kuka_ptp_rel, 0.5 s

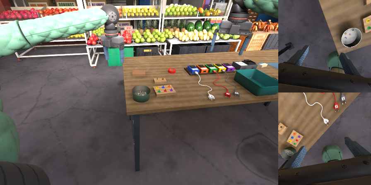R joints 107 21 -92 76 -76 97 -125, 887 -12 1122, 0 0 -100, 0 -100 0, 110. L joints 114 71 -103 106 100 -98 35, 700 497 1047, 0 0 -100, 0 -100 0, 88. Torso joints 563. Camera 139 46 1338, 71 38 -59, 47 -88 0

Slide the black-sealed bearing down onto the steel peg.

R: PTP_REL {A1 0.17, A2 0.09, A3 0.07, A4 0.18, A5 0.05, A6 0.12, A7 0.13}
L: PTP_REL {A1 -3.97, A2 -10.98, A3 -1.55, A4 -7.85, A5 -0.27, A6 5.75, A7 2.27}
L: GRIP(54.9)
SET_torso({t1 -1.0})
